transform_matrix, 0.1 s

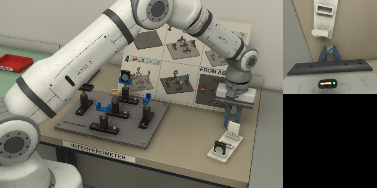R 511 -466 18, 0 0 -100, 10 99 0, 19. Base. Camera -489 -426 670, 84 21 -50, 25 -97 1
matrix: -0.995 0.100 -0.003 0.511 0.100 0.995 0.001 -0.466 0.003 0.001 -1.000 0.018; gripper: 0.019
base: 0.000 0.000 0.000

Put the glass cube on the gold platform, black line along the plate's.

matrix: -0.995 0.100 -0.003 0.511 0.100 0.995 0.001 -0.466 0.003 0.000 -1.000 0.019; gripper: 0.011
